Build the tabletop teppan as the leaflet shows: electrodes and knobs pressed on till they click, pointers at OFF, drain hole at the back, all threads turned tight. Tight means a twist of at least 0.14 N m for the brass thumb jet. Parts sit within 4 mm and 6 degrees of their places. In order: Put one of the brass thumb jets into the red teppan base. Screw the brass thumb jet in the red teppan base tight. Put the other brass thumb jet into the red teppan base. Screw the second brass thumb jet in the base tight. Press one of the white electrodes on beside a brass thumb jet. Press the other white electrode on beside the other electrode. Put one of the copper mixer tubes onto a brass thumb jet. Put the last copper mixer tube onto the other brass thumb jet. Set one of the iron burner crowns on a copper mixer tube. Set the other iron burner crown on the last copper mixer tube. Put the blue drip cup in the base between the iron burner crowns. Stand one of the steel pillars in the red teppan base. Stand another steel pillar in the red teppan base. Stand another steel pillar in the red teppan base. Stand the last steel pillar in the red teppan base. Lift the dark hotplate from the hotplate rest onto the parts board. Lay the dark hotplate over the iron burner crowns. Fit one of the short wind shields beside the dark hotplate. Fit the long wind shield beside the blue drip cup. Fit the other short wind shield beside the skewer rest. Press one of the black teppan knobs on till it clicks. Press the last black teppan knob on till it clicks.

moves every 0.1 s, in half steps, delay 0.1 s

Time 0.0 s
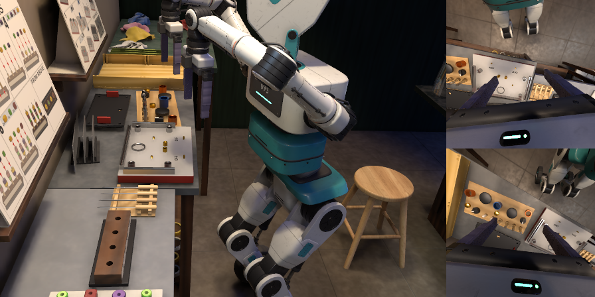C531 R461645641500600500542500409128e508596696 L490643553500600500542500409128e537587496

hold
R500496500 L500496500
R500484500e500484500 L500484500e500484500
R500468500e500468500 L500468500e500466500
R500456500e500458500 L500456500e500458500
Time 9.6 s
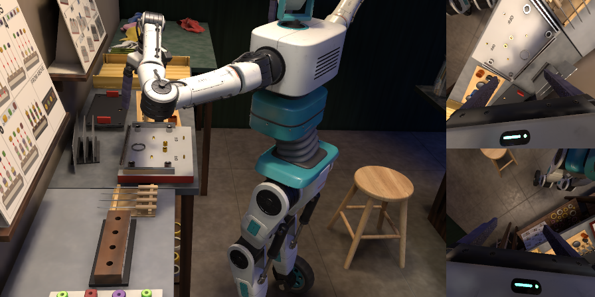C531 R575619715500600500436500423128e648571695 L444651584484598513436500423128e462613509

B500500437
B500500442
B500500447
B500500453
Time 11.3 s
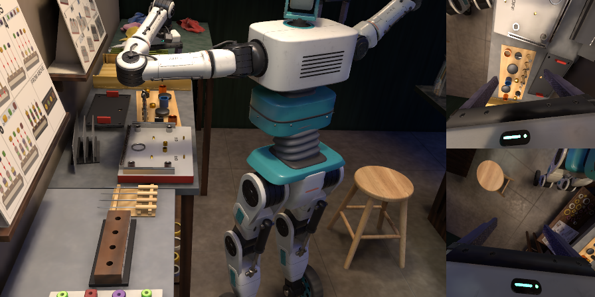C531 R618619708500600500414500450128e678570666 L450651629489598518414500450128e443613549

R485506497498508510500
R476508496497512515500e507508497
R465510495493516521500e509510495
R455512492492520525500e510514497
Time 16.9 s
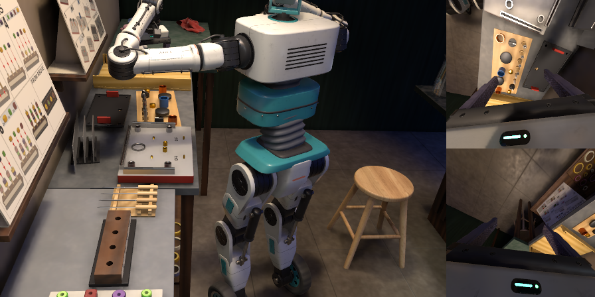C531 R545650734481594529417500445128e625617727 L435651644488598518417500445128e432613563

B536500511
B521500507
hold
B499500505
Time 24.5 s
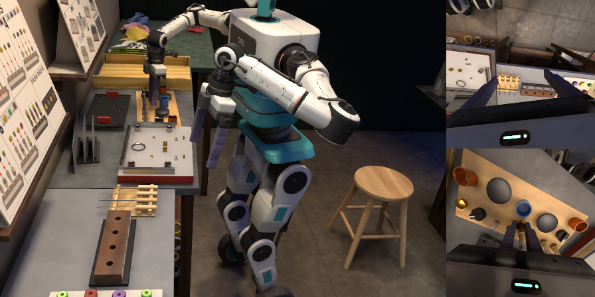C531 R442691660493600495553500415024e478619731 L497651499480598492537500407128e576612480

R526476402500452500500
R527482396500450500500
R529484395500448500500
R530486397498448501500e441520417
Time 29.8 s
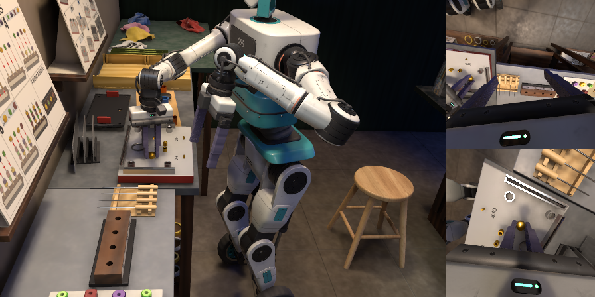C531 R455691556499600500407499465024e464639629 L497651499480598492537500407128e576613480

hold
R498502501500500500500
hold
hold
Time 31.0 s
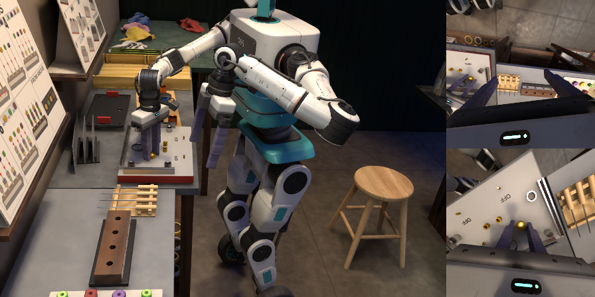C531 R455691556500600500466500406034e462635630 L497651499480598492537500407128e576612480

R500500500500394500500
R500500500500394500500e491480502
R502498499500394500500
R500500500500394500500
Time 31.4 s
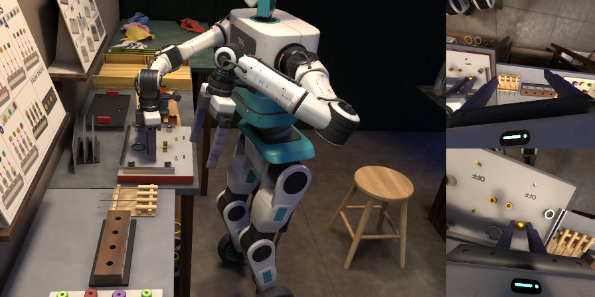C531 R455691556500600500545500411034e460631631 L497651499480598492537500407128e576612480

R500500500500394500500
R500500500500394500500
R500500500498394501500e493484501
R500500500498394501500
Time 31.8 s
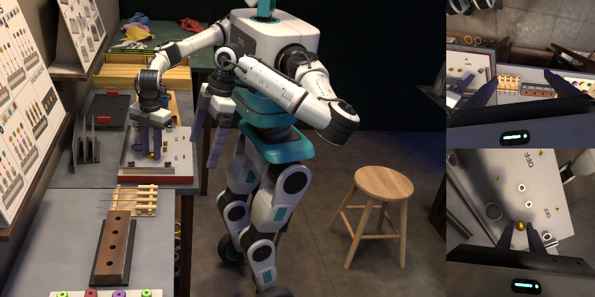C531 R455691556501600500596499471034e459628631 L497651499480598492537500407128e576612480

R501500502500394500500
R500500500500394500500
R500500500500394500500
R500500500498394501500
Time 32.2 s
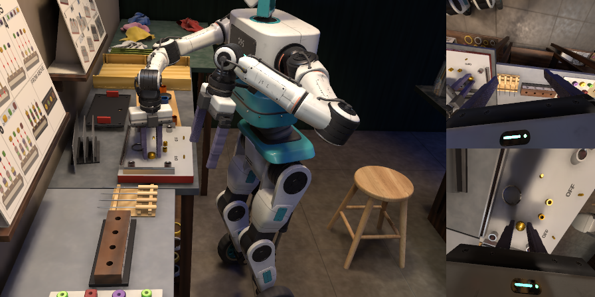C531 R455691556501600500586499550034e458626631 L497651499480598492537500407128e576613480

R500500500498394501500e494482499
R498500501501394502500
R500498500500394500500
R500500500500394500500
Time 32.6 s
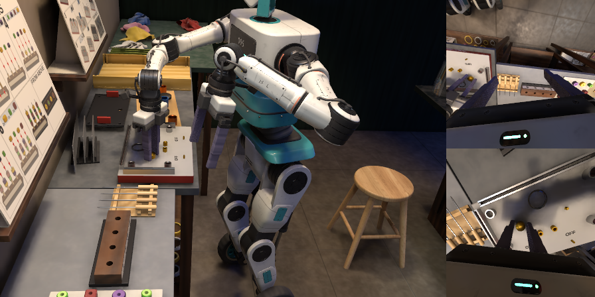C531 R455691556500600501513499599034e458623631 L497651499480598492537500407128e576612480

R498500501498394501500
R500500500498392501500
R500500500500394500500
R502500499500402500466e499490498
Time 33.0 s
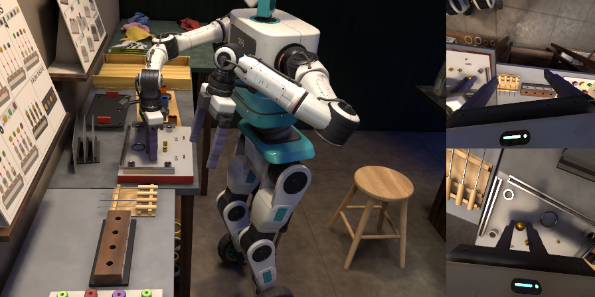C531 R455691556500600500436500577034e457623631 L497651499480598492537500407128e576613480

R500500497500438500500
hold
R500500500
R500500500500508500500
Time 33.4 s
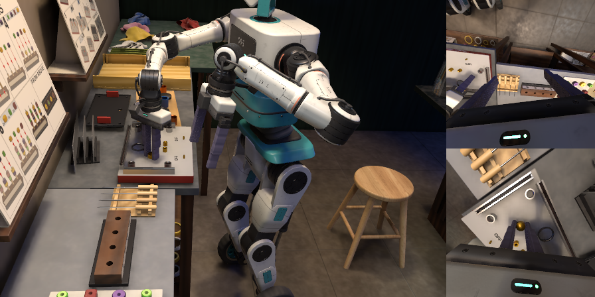C531 R455691556500600500418500557024e457621631 L497651499480598492537500407128e576612480

R500500500500546500500
R500500500500586500500
R500500500500604500500e502506499
R500500500500608500500
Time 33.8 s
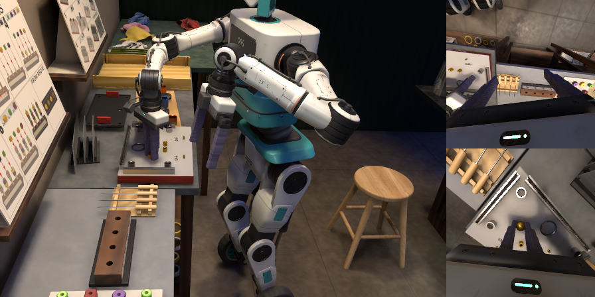C531 R455691556500600500450499587024e457623631 L497651499480598492537500407128e576612480

R500500500500608500500
R500500500500606500500e501506502
R500500500500606500500
R500500500499608498500
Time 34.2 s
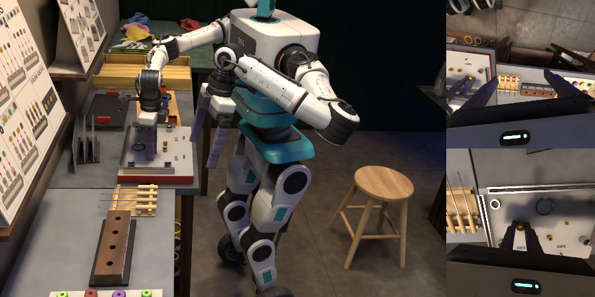C531 R455691556500600501539500592024e458624630 L497651499480598492537500407128e576613480

R500500500499608498500
R500500500500608500500e502506499
R500500500500608500500
R500500500500606500500
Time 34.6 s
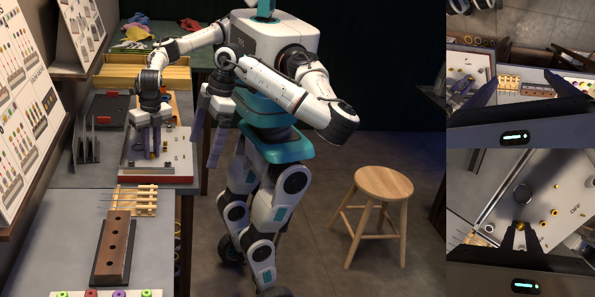C531 R455691556500600500590500543024e458627631 L497651499480598492537500407128e576613480

R500500500502606499500
R500500500499608498500e501508502
R500500500499608498500
R500500500500608497500
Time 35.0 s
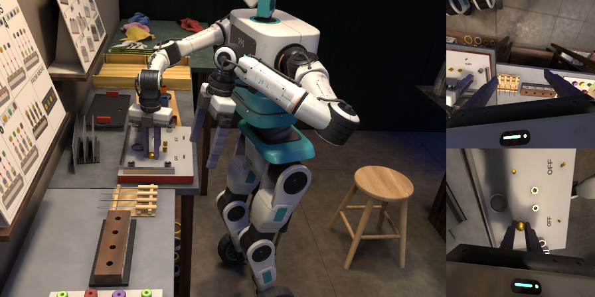C531 R455691556500600500593500463024e459629631 L497651499480598492537500407128e576613480

R500500500500608497500
R500500500499606498500
R500500500500606500500e504512502
R500500500500608500500
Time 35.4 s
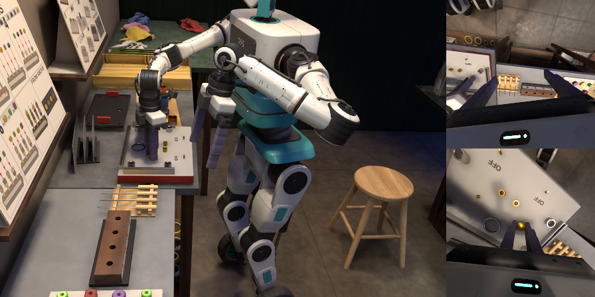C531 R455691556500600500536500407024e460632630 L497651499480598492537500407128e576613480

R500500500499608498500
R500500500499606498500
R500500500500606500500e507512499
R500500500500608500500
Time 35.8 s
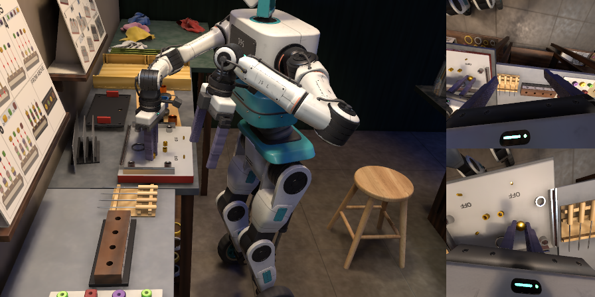C531 R455691556500600500456500410024e462636630 L497651499480598492537500407128e576613480

R500500500500608500500
R500500500500600500500
R500500500500562500500
hold
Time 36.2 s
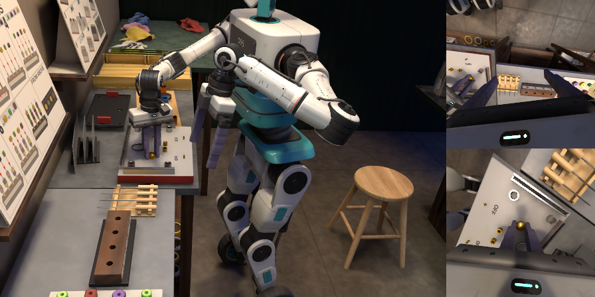C531 R455692556499600500406499465024e464639629 L497651499480598492537500407128e576613480

hold
hold
R500500500500500500510
hold
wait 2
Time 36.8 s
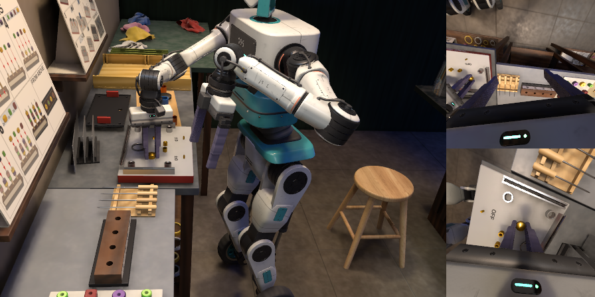C531 R455692556499600500405499468029e464639629 L497651499480598492537500407128e576613480

hold
hold
R500500500500476500500
R500500500500432500500e488484507
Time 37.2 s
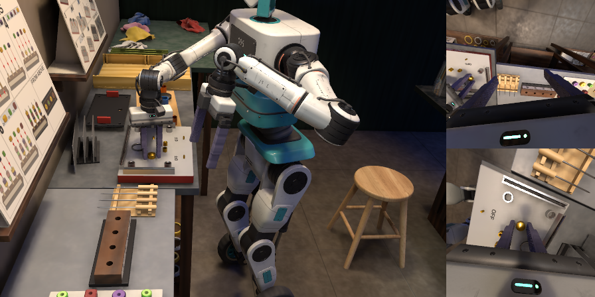C531 R455692556499600500408499461034e464639629 L497651499480598492537500407128e576613480

R500500500500402500500
R500500500500394500500
R500500500500394500500
R500500500500394500500
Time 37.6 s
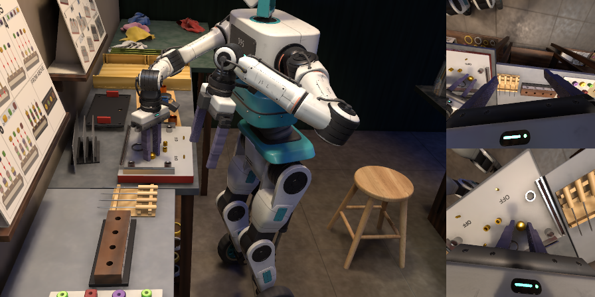C531 R455692556500600500462500408034e462635630 L497651499480598492537500407128e576613480

R500500500500392500500e490480503
R500500500500392500500
R500498500500394500500
R500500500500394500500
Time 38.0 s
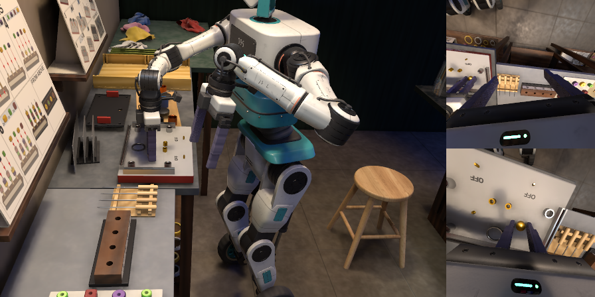C531 R455692556500600500542500409034e460632631 L497651499480598492537500407128e576613480

R500500500500394500500
R500500500500394500500e494482502
R500500500500392500500
R500500500500392500500
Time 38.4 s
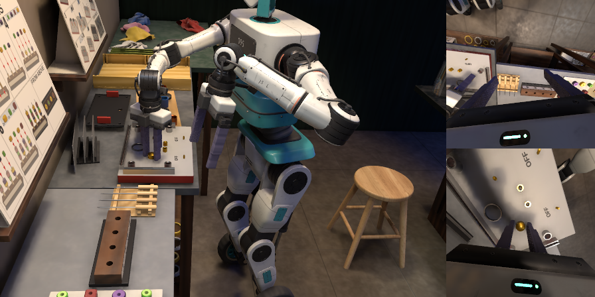C531 R455692556501600500595499469034e459628631 L497651499480598492537500407128e576612480

R500500500500394500500
R500500500498394501500
R500500500498392501500
R500500500500392500500e496482501
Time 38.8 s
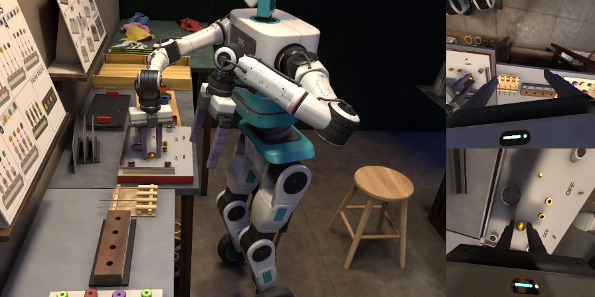C531 R455692556500600500582500557034e458627631 L497651499480598492537500407128e576613480

R500500500500394500500
R499500498498394501500
R500500500498394501500
R498500501501394502500
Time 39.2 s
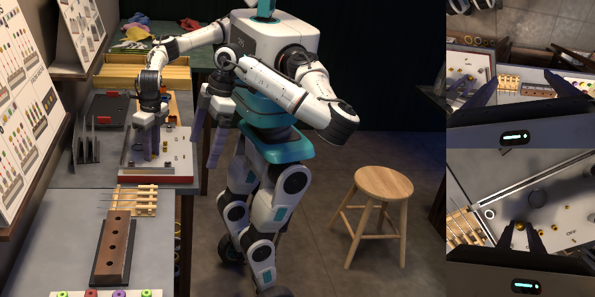C531 R455692556500600500524500597034e457624631 L497651499480598492537500407128e576613480

R498500501501392502500
R500500500500392500500e497488503
R500500500500394500500
R500500500500394500500
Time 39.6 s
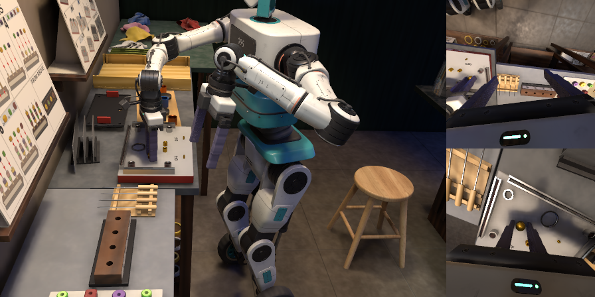C531 R454692556499600501446499584034e457622631 L497651499480598492537500407128e576613480

R502500499500418500466
R500498500499460498500
hold
hold
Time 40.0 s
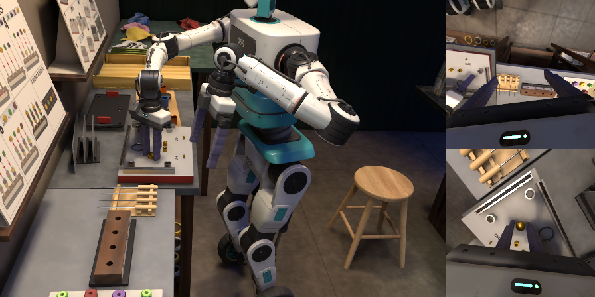C531 R455691556500600500418500557024e457622631 L497651499480598492537500407128e576613480

hold
hold
R500502500500526500500
R500502500500570500500
R500502500500598500500e500500497
